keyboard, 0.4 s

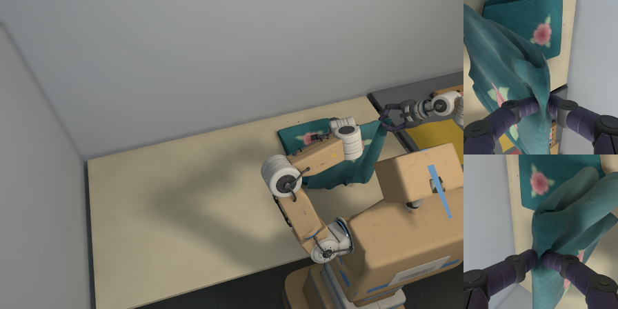R 508 984 882, -47 78 41, 24 56 -79, 0, tips 0 -10 143, 0 7 144. L 333 984 829, 16 78 60, -24 -56 79, 2, tips 0 11 144, 0 -8 143. Base. Camera 1409, -2 80 60, 100 3 0

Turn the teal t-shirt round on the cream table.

R> d3 f1 k3 e2 l5 L> d2 f1 k6 q2 j3 x2
